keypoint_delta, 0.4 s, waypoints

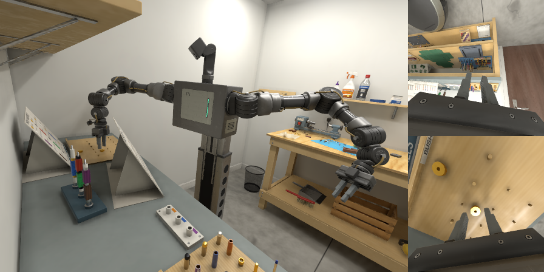R -600 433 1086, 0 100 0, 5 0 100, 38. L 557 366 612, -61 74 -28, 35 -7 -93, 22. Base. Camera 1341, 3 28 96, 100 -9 0

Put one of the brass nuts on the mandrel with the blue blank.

R500524499 L500500500
